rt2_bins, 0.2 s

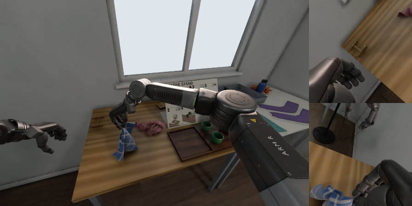R 534 84 960, 0 0 -100, 19 98 0, 0, tips 14 39 124, 20 50 126, 5 50 125, -12 48 122, -28 49 110. L 476 333 952, 0 0 -100, -98 20 0, 44, tips 15 -17 124, 21 -77 126, 4 -76 126, -12 -77 122, -27 -79 109. Base. Camera 126 -11 1353, 82 -13 -55, -14 -99 1

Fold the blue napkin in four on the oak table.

0 139 104 134 128 128 99 255 128 128 128 128 128 128 128 128 128 128 128 128 128 128 128 128 128 128 128 128 128 137 128 128 128 128 128 128 128 128 128 128 128 128 128 128 128 128 128 128
